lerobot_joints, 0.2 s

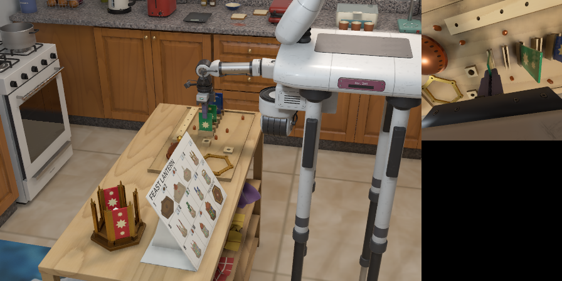R joints 95 98 -92 100 -83 86 5, 603 -365 115, 0 0 -100, 0 -100 0, 3. Torso joints 670. Base. Camera 53 1685 1181, 22 -84 -49, -97 -24 -2
{"j1.pos": 95.4, "j2.pos": 97.8, "j3.pos": -92.4, "j4.pos": 100.5, "j5.pos": -82.9, "j6.pos": 86.3, "j7.pos": 4.6, "grip.pos": 2, "t1.pos": 669.7, "forward.pos": 0.0, "left.pos": 0.0, "turn_left.pos": 0.0}

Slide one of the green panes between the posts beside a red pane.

{"j1.pos": 95.5, "j2.pos": 99.1, "j3.pos": -91.0, "j4.pos": 100.2, "j5.pos": -81.4, "j6.pos": 87.5, "j7.pos": 4.4, "grip.pos": 0, "t1.pos": 669.7, "forward.pos": 0.0, "left.pos": 0.0, "turn_left.pos": 0.0}
